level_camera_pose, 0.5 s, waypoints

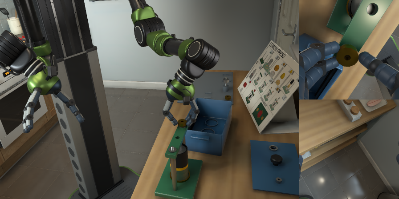R -287 374 621, 29 71 -64, -68 -32 -66, 126, tips 0 -75 146, 12 74 147, -12 74 147. L 59 504 776, -1 100 -1, -100 -1 -6, 25, tips 0 21 144, 12 -21 146, -12 -20 146. Base. Camera 707, -4 47 88, 100 9 0
R428593405529571436432468434126t500500500i500500500m500500500 L515626444499600499400499494025t500500500i500500500m500500500 B500500500

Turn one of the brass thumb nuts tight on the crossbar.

L515626444500600500434500425023t500499500i500501500m500501500
